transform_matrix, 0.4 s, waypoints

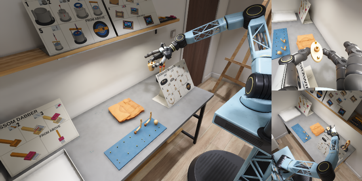R 768 114 339, 34 77 -54, 93 -36 7, 34, tips 0 -31 175, 30 95 176, 0 26 178, -30 94 176. Base. Camera -63 919 880, 66 -49 -57, -63 -78 -6
matrix: 0.142 0.929 0.342 0.768 0.528 -0.363 0.768 0.114 0.837 0.072 -0.542 0.339; gripper: 0.034; thumb: 0.000 -0.031 0.175; index: 0.030 0.095 0.176; middle: 0.000 0.026 0.178; ring: -0.030 0.094 0.176
base: 0.000 0.000 0.000

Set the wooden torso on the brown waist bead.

matrix: 0.164 0.905 0.391 0.835 0.523 -0.416 0.743 -0.019 0.836 0.083 -0.542 0.348; gripper: 0.019; thumb: 0.000 -0.016 0.171; middle: 0.000 0.004 0.170
